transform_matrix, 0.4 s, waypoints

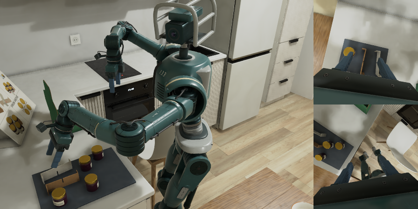R 340 -27 300, 3 -2 -100, -21 -98 2, 77. L 551 325 170, 40 23 -89, 49 -87 0, 72. Base. Camera 180 1115 839, -3 -87 -49, -100 3 0
right matrix: 0.977 -0.212 0.032 0.340 -0.212 -0.977 -0.025 -0.027 0.036 0.017 -0.999 0.300; gripper: 0.077
left matrix: 0.771 0.492 0.403 0.551 0.437 -0.870 0.226 0.325 0.463 0.002 -0.887 0.170; gripper: 0.072
base: 0.000 0.000 0.000

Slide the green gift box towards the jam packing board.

right matrix: 0.799 -0.594 0.097 0.441 -0.586 -0.804 -0.100 -0.088 0.137 0.023 -0.990 0.214; gripper: 0.040
left matrix: 0.838 0.493 0.234 0.515 0.476 -0.870 0.129 0.305 0.268 0.003 -0.964 0.140; gripper: 0.026
